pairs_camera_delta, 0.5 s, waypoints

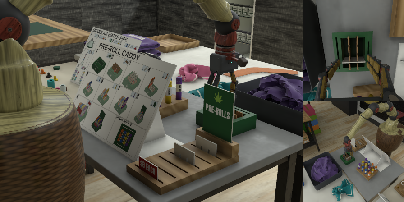R 240 10 1485, 0 94 35, -79 21 -58, 92. Base. Camera 598, 0 -94 -35

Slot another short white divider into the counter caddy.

position x=-9 y=-120 z=-83 rotation rx=+0.1 ry=+17.4 rz=+6.4 grip=+7
